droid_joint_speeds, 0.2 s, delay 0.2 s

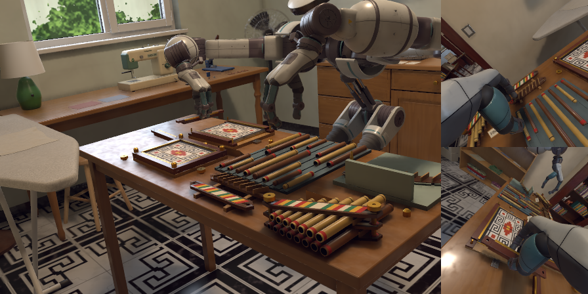R joints 133 47 -89 103 114 -62 -37, 724 -73 882, 2 -1 -100, 3 100 -1, 20, tips 21 37 153, 30 77 155, 5 78 154. L joints 149 71 -97 93 83 -67 24, 817 507 978, 0 0 -100, -100 -1 0, 58, tips 22 -19 153, 30 -97 155, 6 -97 155. Torso joints 238. Base. Camera 1543 1336 1265, -50 -81 -31, -82 56 -10

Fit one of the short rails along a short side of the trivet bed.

[-0.02, 0.01, 0.01, 0.05, 0.01, -0.03, -0.05, 0.95, 0.000, 0.000, 0.000, 0.000, 0.000, 0.000, 0.000, 0.000, 0.000, 0.01, 0.01, 0.01, 0.01, 0.00, -0.01, 0.00, 0.51, 0.000, 0.000, 0.000, 0.000, 0.000, 0.000, 0.000, 0.000, 0.000, -0.004, 0.000, 0.000, 0.00]
